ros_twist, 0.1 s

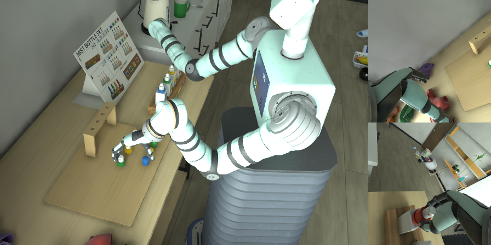R 315 -585 934, 0 1 -100, -96 -29 0, 20, tips 13 22 104, 20 57 106, 5 52 105. L 454 214 1104, 0 0 -100, -100 0 0, 81, tips 13 10 103, 18 -89 104, 3 -89 105. Base. Camera 391 990 1926, -7 -75 -66, -100 2 7

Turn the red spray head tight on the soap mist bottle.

right_twist: {linear: {x: -0.002, y: 0.004, z: 0.005}, angular: {x: 0.00, y: 0.00, z: 0.00}}
right_gripper: {position: 0.006}
right_thumb: {thumb_x: 0.000, thumb_y: 0.000, thumb_z: 0.000}
right_index: {index_x: 0.000, index_y: 0.000, index_z: 0.000}
right_middle: {middle_x: 0.000, middle_y: 0.000, middle_z: 0.000}
left_twist: {linear: {x: 0.000, y: 0.000, z: 0.000}, angular: {x: 0.00, y: 0.00, z: 0.00}}
left_gripper: {position: 0.081}
left_thumb: {thumb_x: 0.000, thumb_y: 0.000, thumb_z: 0.000}
left_index: {index_x: 0.000, index_y: 0.000, index_z: 0.000}
left_middle: {middle_x: 0.000, middle_y: 0.000, middle_z: 0.000}
cmd_vel: {linear: {x: 0.000, y: 0.000}, angular: {z: 0.00}}
